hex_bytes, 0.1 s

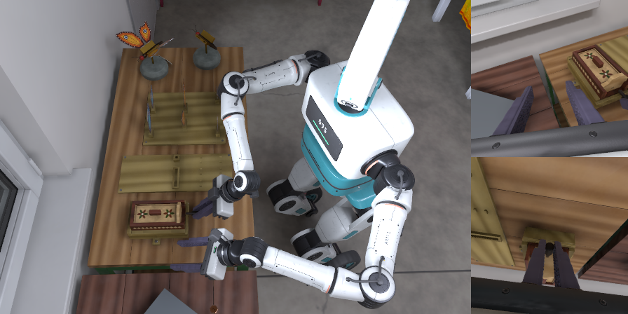R -107 1245 577, -60 80 -2, 3 0 -100, 15. L -144 1148 398, -79 59 17, 21 0 98, 60. Base. Camera 1317, 1 84 54, 100 -2 0

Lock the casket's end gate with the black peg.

8077FB83B800800800FFD800800800800800800876800800800
